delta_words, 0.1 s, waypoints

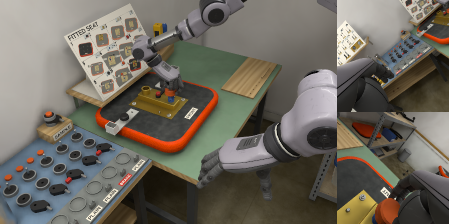R -11 749 1105, 0 100 0, 94 0 -34, 47, tips 15 13 124, 23 76 125, 5 75 126, -11 40 66, -27 38 60. L 118 488 391, -4 100 -8, 87 0 -49, 96, tips 15 12 123, 26 -105 124, 5 -106 125, -16 -106 122, -40 -102 103. Base. Camera 893, -2 62 79, 100 3 0

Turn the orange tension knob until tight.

R away 1 tipaway 0 close 18t501524495i499491498m500490497r500500498l500500498 L right 0 tipaway 0t500500500i500500500m500500500l500500500 B499500500
